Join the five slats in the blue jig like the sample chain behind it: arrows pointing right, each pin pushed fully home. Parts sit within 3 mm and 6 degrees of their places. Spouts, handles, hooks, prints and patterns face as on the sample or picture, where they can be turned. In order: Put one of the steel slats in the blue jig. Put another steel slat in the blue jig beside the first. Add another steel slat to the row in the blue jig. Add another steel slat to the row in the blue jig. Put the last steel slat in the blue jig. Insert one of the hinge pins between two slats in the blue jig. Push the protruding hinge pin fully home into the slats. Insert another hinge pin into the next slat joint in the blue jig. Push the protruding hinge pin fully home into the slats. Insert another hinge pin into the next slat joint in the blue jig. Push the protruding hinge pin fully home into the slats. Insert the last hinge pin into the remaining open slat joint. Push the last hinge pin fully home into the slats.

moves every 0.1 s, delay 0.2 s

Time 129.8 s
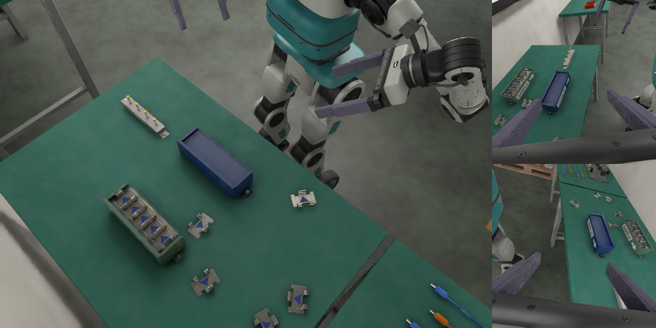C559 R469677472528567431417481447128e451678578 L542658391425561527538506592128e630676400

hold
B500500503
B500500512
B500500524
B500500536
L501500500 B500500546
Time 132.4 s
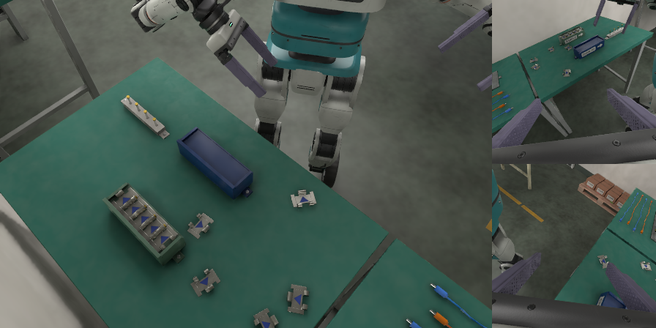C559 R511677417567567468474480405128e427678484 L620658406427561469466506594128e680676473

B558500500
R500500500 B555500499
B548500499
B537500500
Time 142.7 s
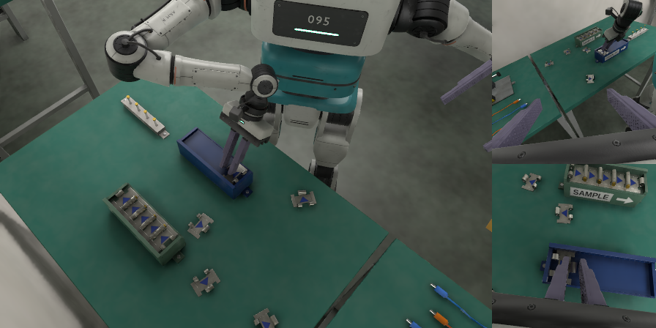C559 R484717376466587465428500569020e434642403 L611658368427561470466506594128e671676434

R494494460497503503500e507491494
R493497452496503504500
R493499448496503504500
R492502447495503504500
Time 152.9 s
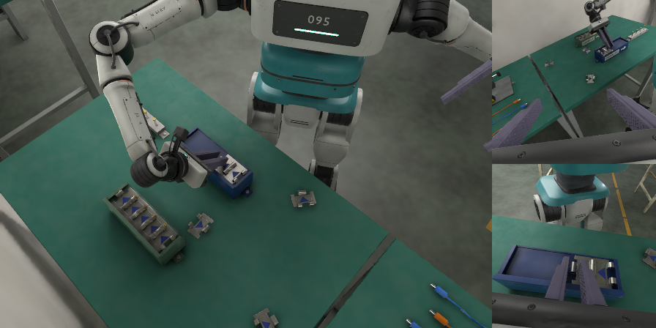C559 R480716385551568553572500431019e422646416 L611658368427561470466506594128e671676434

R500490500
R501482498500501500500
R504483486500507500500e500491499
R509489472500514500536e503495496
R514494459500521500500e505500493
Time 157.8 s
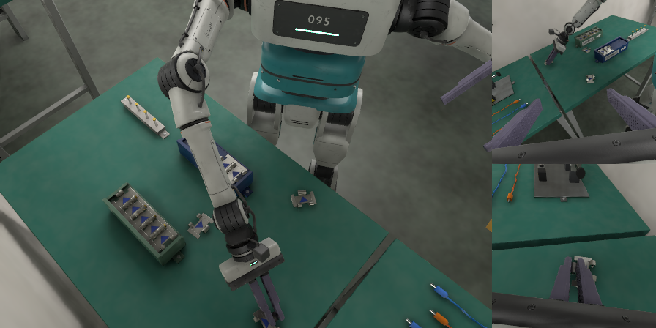C559 R513724284537567436414500449011e463641387 L611658368427561470466506594128e671676434

R482483551500475499500e445510533
R481485553500474499500e455511532
R481487554500474499500e464509529
R481489554500474500500e471506528
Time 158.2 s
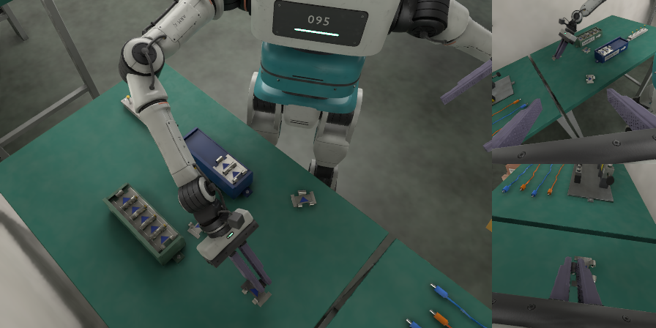C559 R506717303555567450433500426011e440641398 L611658369427561470467506594128e671676434

R482491555500474500500
R481492554501474500500
R480494555501475500500
R480493555501475500500
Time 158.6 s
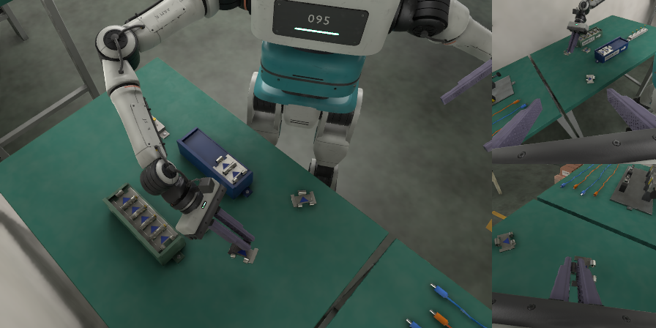C559 R498711326569567473465499406011e426644411 L611658368427561470467506594128e671676434

R480494555501474499500
R480495555501474499500
R480497555501475500500e492495512
R480498555500475500500e493494510
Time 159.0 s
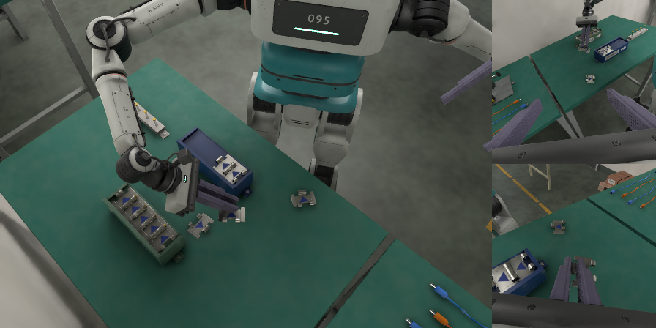C559 R489709349574567501502499400011e420644419 L611658369427561470467506594128e671676434

R480499555500474500500
R480500555501474500500
R481502550501475500500
R483504544501475500500
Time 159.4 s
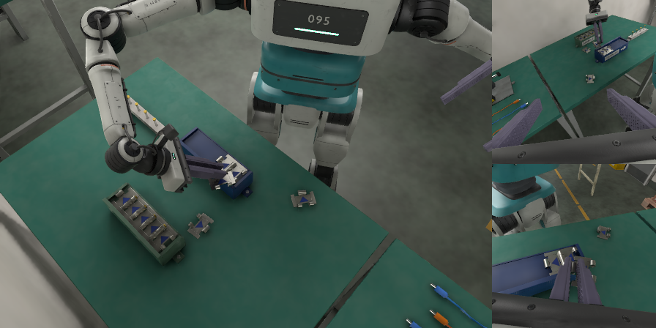C559 R482708369570567524533499406011e416643424 L611658368427561470467506594128e671676434

R487506535501479500500
R491506525501484500500
R494504513500491500500
R498501504
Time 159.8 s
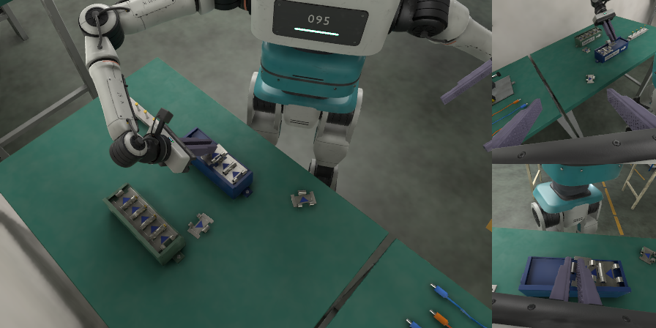C559 R474709391556567549567499425011e415643427 L611658368427561470466506594128e671676434

hold
hold
R500505499
R500510498501500500500
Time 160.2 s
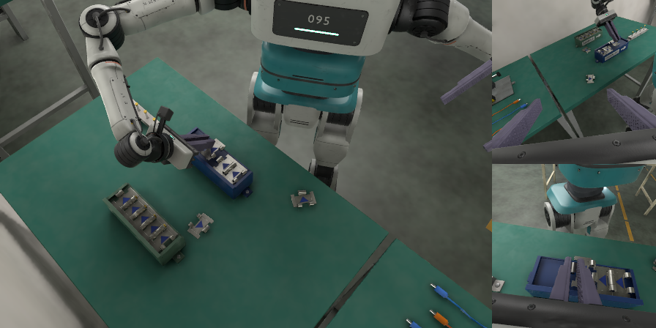C559 R472710395551567554572499431011e415643427 L611658368427561470467506594128e671676434

R499510497e503502495
R499507497e502500496
R501506497e502502497
R503505496e503503495
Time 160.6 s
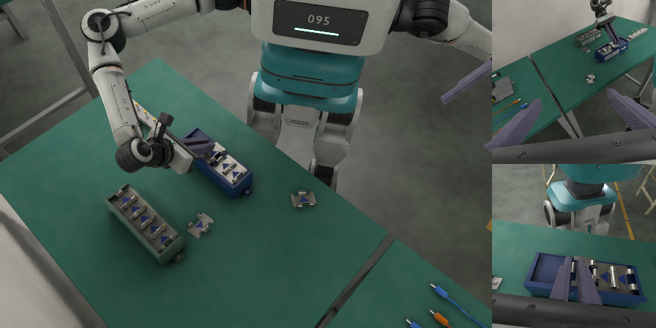C559 R472713394552566554572500431011e416645425 L611658368427561470466506594128e671676434

R503504496e503501495
R502504497e502501496
R501503498
hold
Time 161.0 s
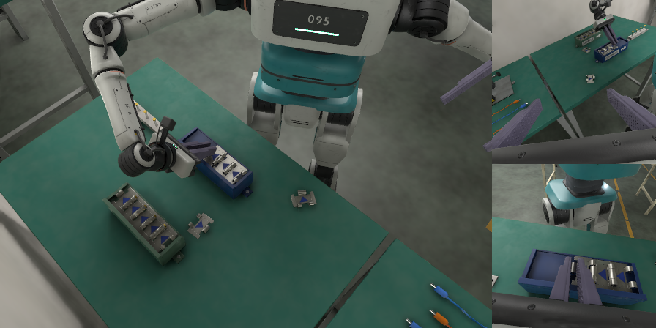C559 R473715392551566554573500431011e417645423 L611658369427561470466506594128e671676434

R500501499
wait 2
R500501500500500500510
R500501500500500500508
hold
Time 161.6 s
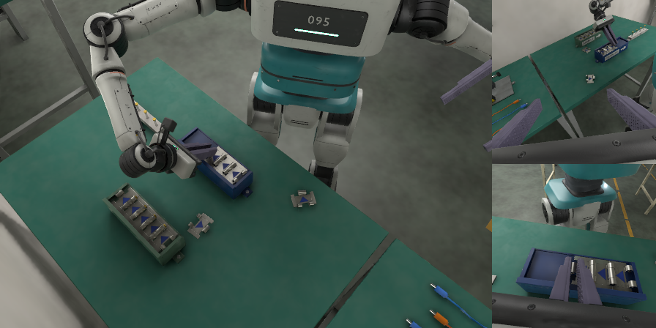C559 R473716392551566554572500431011e418646423 L611658369427561470467506594128e671676434

hold
hold
hold
hold
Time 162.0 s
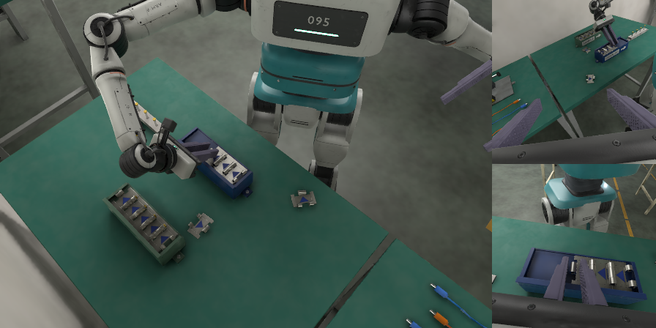C559 R473716392552566554572500431020e418646423 L611658368427561470466506594128e671676433

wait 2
R500490500
R500481499500502500500
R500483495500508500500
R500489491500516500536
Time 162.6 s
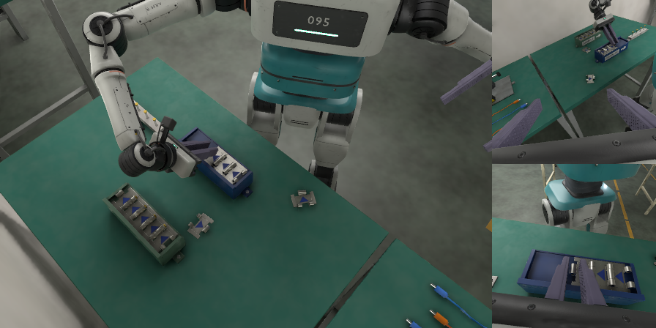C559 R473714392552566554572500431019e417645423 L611658368427561470467506594128e671676434

R499493486499524500500
R499494482499528500500
R499496479500530500500e489497528
R500497478500531500500e490496529
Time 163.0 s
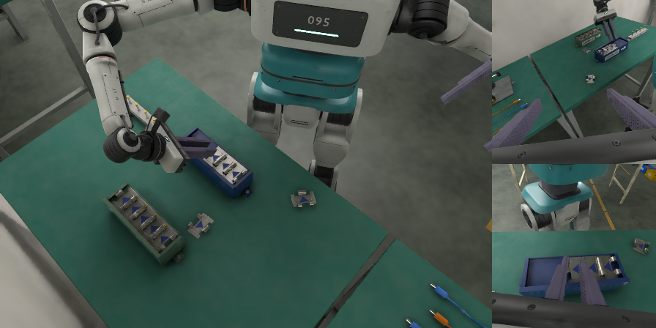C559 R473709387564567537550500414019e413643431 L611658368427561470467506594128e671676433

R499499479500531501500
R498499479500531501500
R499499478499530501500
R499500478500530501500
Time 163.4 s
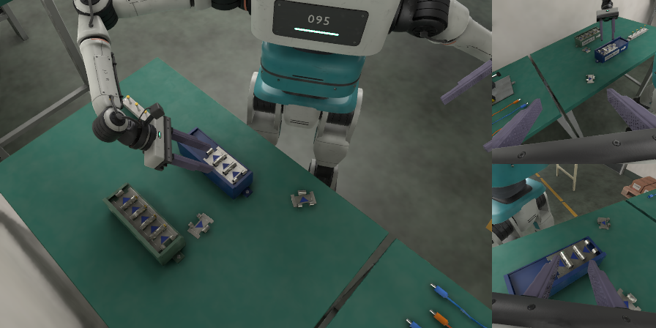C559 R473708379573568509512500401055e409642444 L611658368427561470466506594128e671676434

R498502478500531500500
R498503479500531501500
R498503479500531501500
R498502479500530501500
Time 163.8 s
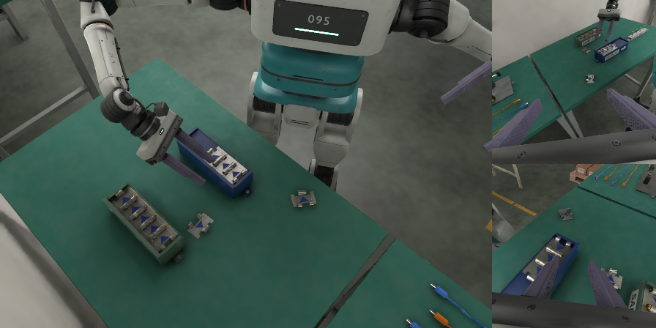C559 R472708369569568476467500406055e407642456 L611658368427561470467506594128e671676434

R499502482500526500500
R499502484500523500500
R499503486501521500500
R499503486501520500500
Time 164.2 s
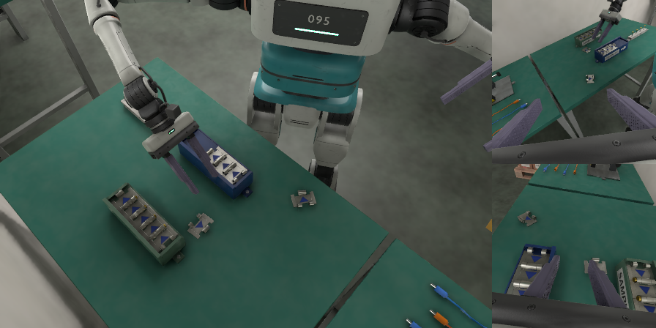C559 R472709361551569450430499428055e407641460 L611658368427561470466506594128e671676434

R498504486500521500500
R497505486500522500500
R497505484500525500500e504505472
R497505481501528500500e507509462
